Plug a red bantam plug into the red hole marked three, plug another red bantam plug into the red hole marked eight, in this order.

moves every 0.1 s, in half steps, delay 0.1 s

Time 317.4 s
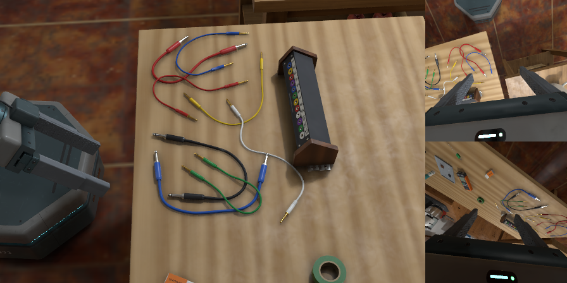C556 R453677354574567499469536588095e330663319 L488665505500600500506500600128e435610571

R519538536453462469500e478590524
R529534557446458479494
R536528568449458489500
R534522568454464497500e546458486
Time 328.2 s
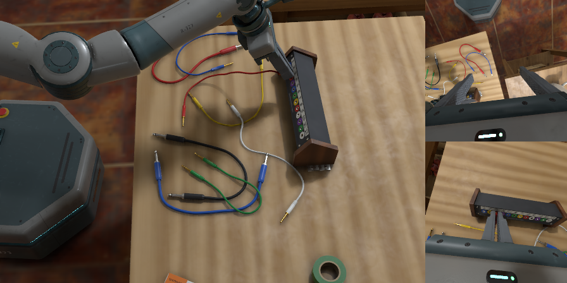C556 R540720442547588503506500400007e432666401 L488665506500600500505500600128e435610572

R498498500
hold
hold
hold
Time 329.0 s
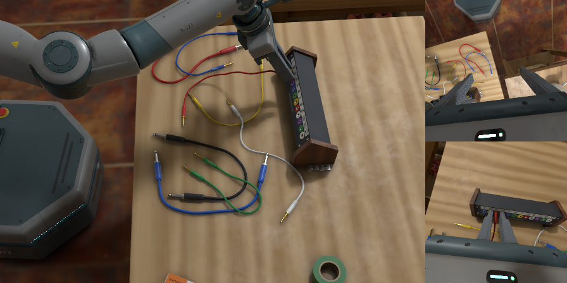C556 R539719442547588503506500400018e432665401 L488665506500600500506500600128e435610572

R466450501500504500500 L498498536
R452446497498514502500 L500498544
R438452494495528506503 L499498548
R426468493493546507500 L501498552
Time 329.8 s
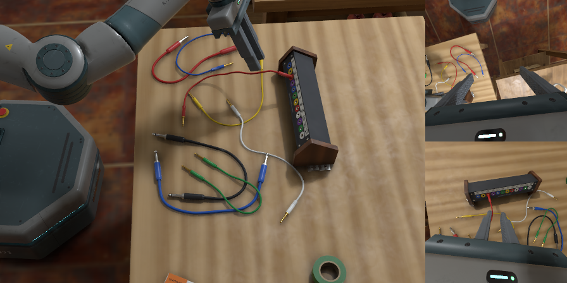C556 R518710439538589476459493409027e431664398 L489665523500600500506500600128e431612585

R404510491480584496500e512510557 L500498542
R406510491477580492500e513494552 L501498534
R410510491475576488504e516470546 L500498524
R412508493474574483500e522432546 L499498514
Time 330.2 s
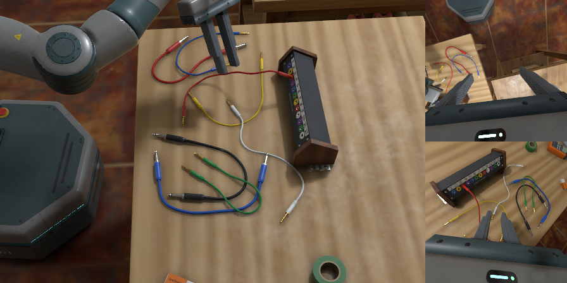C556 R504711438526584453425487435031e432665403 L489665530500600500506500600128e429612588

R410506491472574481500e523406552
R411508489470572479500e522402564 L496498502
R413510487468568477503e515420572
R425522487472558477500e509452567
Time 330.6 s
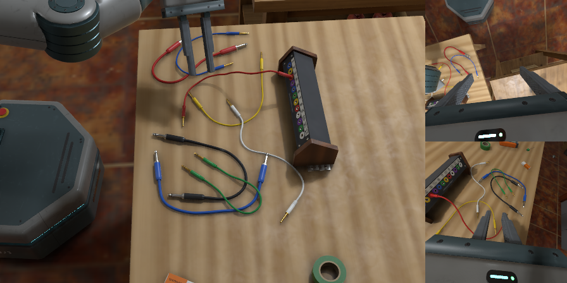C556 R489714437511572431404490475034e436651411 L489665531500600500505500600128e429612590

R441536486478544482500e505490555
R461550486485530486500e502512542
R477558488e501518532
R489552489e500514522
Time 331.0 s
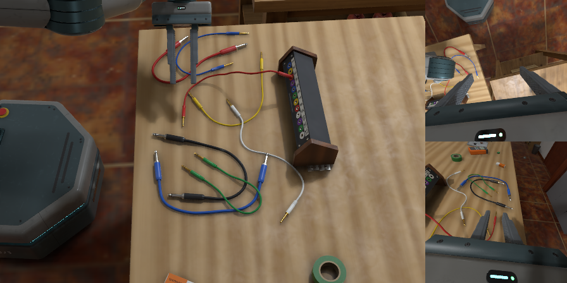C556 R480720434500562421400500500034e437646420 L489665531500600500506500600128e429612590

R495540491e500508518
R497522494
R498508498
hold
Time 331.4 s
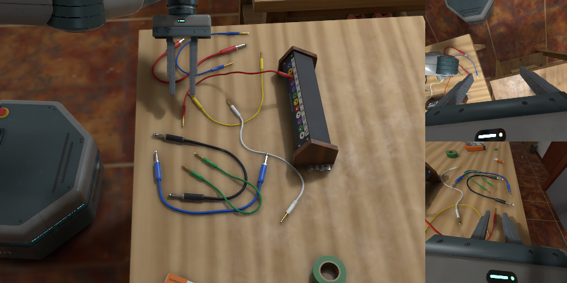C556 R479727433499561421400500502034e437648423 L489665531500600500505500600128e429612590

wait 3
R496500496 L496496496
hold
L494496495
hold
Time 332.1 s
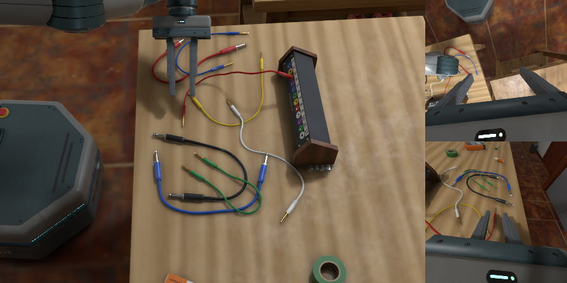C556 R479727433499561421400500501034e437648423 L489665531500600500505500600128e429612590

L496496498
hold
hold
R499506492500500500495
R499514486500500500481
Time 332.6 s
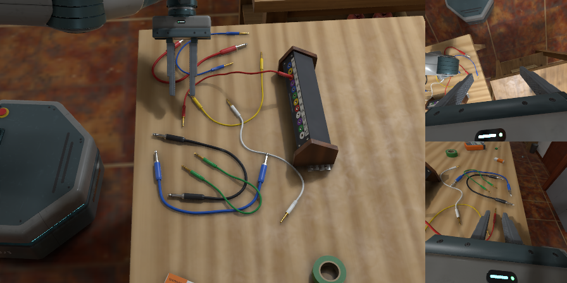C556 R479728433499561421400500501034e437648423 L489665531500600500505500600128e429612590

R498524478
R499532474
R498534476
R498532484
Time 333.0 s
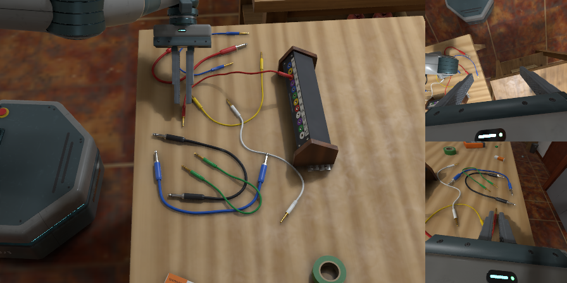C556 R479733429499561421400500502015e436651421 L489665531500600500506500600128e429612590

R497524492
R496516496
R498506498
hold
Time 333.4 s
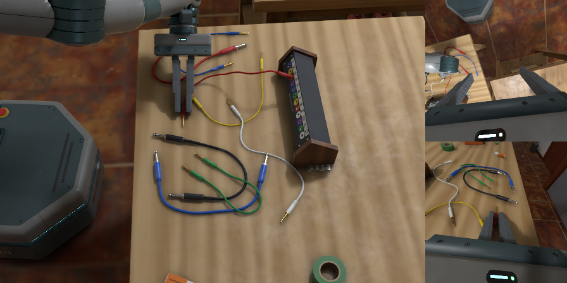C556 R479736428499561421400500502014e436654421 L489665531500600500505500600128e429612590

R498500498502500500485
hold
R498500498
hold
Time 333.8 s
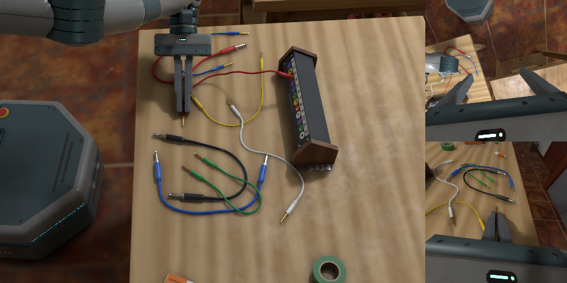C556 R479736428499562421400500502006e436654421 L489665531500600500505500600128e429612590

hold
hold
R500494498500498500500
R502484496502496500500
R511468495504486502500
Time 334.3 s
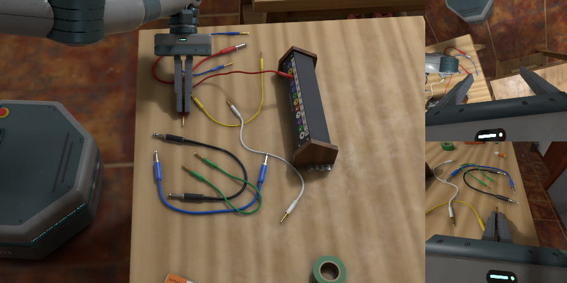C556 R480736428499562421400499501006e436653420 L489665531500600500506500600128e429612589

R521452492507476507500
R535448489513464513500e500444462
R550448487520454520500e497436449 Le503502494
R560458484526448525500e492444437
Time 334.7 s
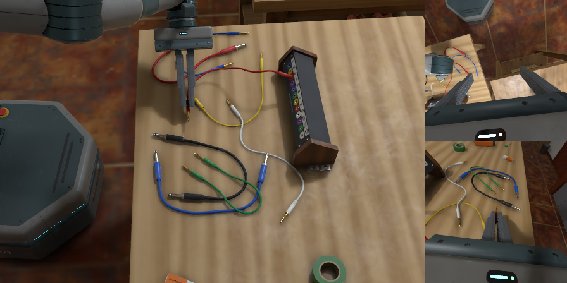C556 R483730427506565424401496488006e436647416 L489665531500600500506500600128e429612590

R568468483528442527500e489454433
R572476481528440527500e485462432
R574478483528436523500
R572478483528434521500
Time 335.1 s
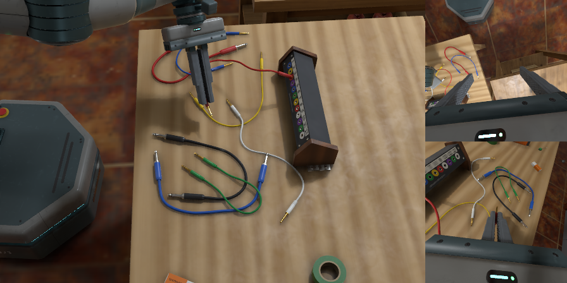C556 R495724425517577439412485455006e435637404 L489665531500600500505500600128e429611590

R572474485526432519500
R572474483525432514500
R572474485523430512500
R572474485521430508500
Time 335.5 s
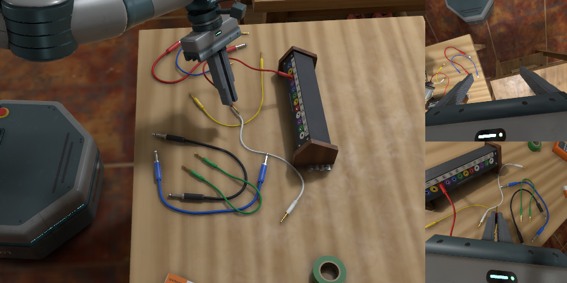C556 R508720422527588461439484422006e432633392 L489665531500600500505500600128e429612590

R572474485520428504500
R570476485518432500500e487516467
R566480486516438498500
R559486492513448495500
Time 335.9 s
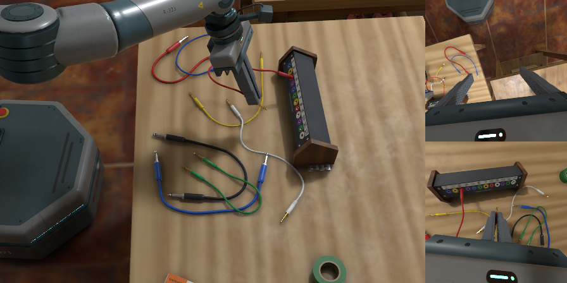C556 R523716420535593488482494402007e428635382 L489665531500600500506500600128e429612590

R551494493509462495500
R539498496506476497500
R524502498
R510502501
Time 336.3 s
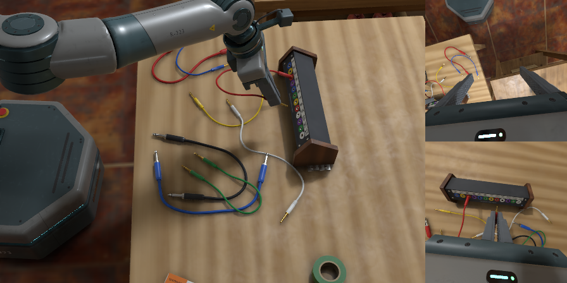C556 R531715419537593502504500400007e429639383 L489665531500600500505500600128e429612590

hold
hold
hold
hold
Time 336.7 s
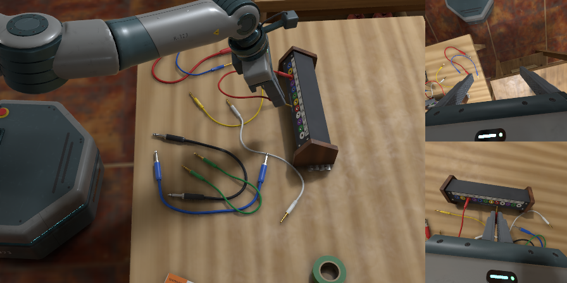C556 R533715419538593502505500400007e429640384 L489665531500600500506500600128e429612590

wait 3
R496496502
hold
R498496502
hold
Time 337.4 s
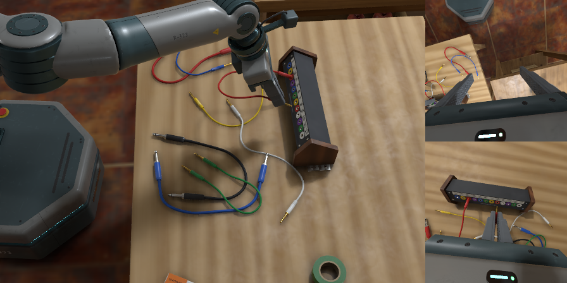C556 R532715419538593502505500400006e429639384 L489665531500600500505500600128e429612590

R498498502
hold
R498500500500498498500
R502504500
R508508501
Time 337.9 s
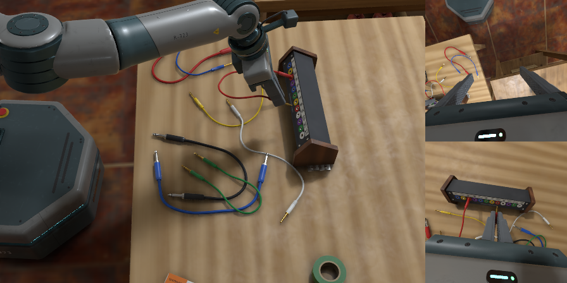C556 R533715419538593502505500400006e429640384 L489665531500600500505500600128e429612590

R512510501
R512510501498500500500
R512508501
R510506501
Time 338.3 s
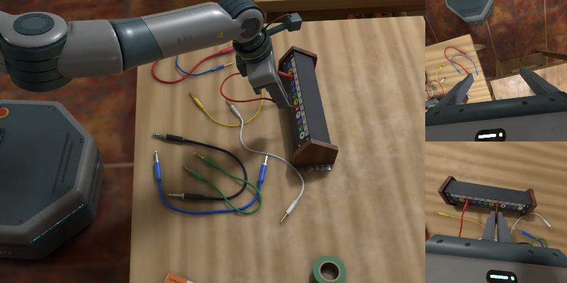C556 R535718419538593502505500400006e430642388 L489665531500600500505500600128e429612590

R508504501
hold
hold
hold
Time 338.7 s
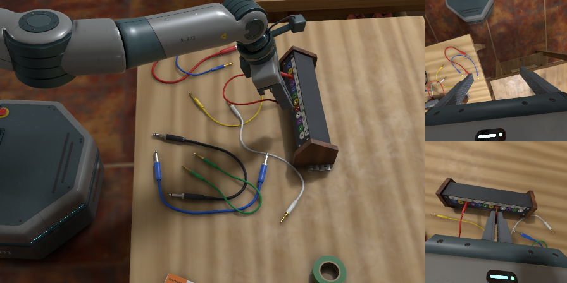C556 R537719419538592502505500400006e431643389 L489665531500600500506500600128e429612590

hold
hold
hold
R504502500
R510506501
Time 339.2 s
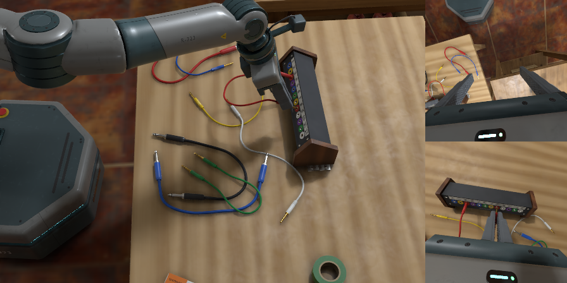C556 R537719419538592502505500400006e431643389 L489665531500600500506500600128e429612590

R518510502
R524512502
R524514502
R522512502
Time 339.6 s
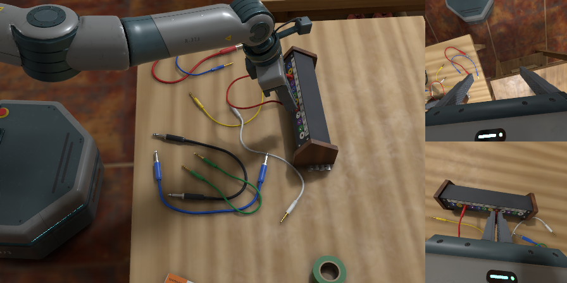C556 R540720419537593502505500400006e433646397 L489664531500600500506500600128e429612589

R520512502
hold
hold
hold
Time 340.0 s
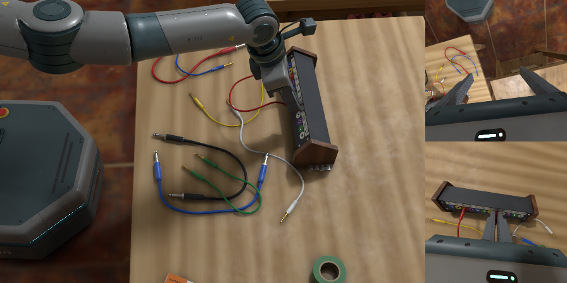C556 R541721419536593502505500400006e434647400 L488664531500600500506500600128e429612589

hold
R502500500
R494498499
R494496501
R494496501
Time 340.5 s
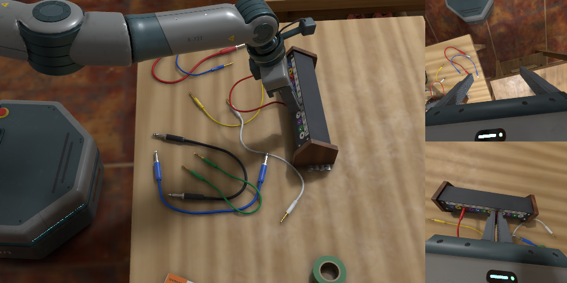C556 R541721420537593501505499400006e434647398 L489665531500600500505500600128e429612589

hold
hold
R496496502 L496498502
R496496502500498498512
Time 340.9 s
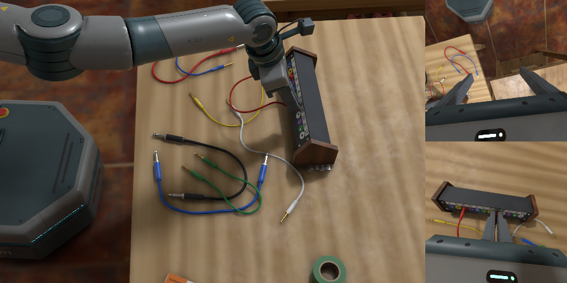C556 R541721419538593501505499400006e433646396 L489665531500600500505500600128e429612590

hold
R498498502
hold
R498498500 L498498498
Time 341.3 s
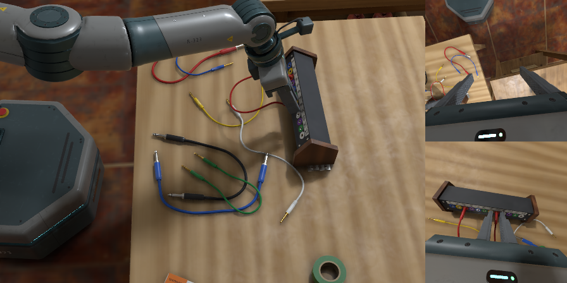C556 R541721420538592502506499400018e433646395 L489665531500600500506500600128e429612590

R492490499
R486478499
R478460498e496472481 L496498500e505504492
R470444497500500500504 Le503500494
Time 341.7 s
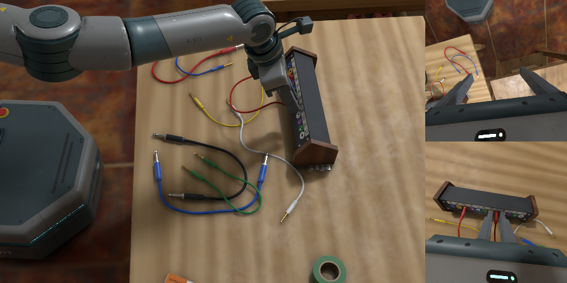C556 R540720420538592502506499400018e433645394 L489665531500600500506500600128e429612589

R460426498
R450418497502500502514
R446418499
R446424499502500502503
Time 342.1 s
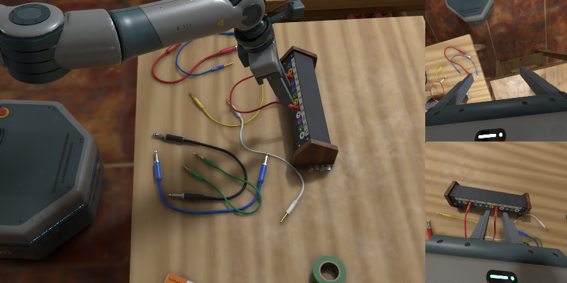C556 R533707419539592502506500400037e428634383 L489665531500600500505500600128e428611590

R454440499500500500500
R466456499
R480476500
hold
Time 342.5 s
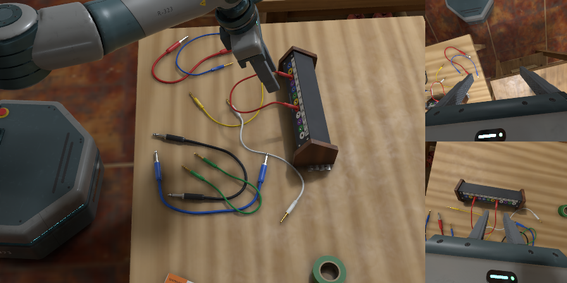C556 R527698419539592502506500400040e425629377 L489665531500600500505500600128e428611590

hold
R496498500
hold
hold
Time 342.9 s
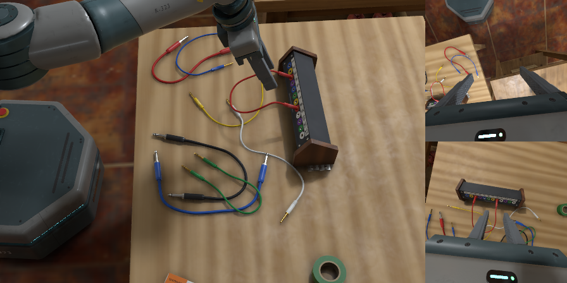C556 R526696419538592502506500400040e425628377 L489665531500600500506500600128e428611590

hold
hold
hold
hold
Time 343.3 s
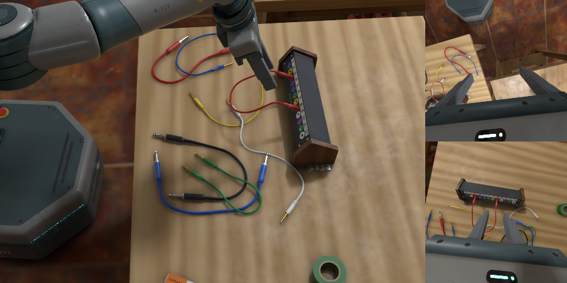C556 R526696419538592502506500400040e425628376 L489665531500600500506500600128e428611590

hold
hold
hold
hold
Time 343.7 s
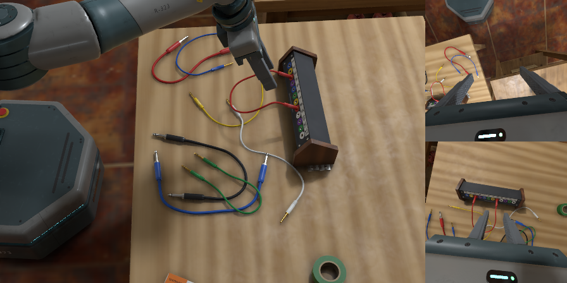C556 R526696419538592502506500400040e425628376 L489665531500600500506500600128e428611590

done
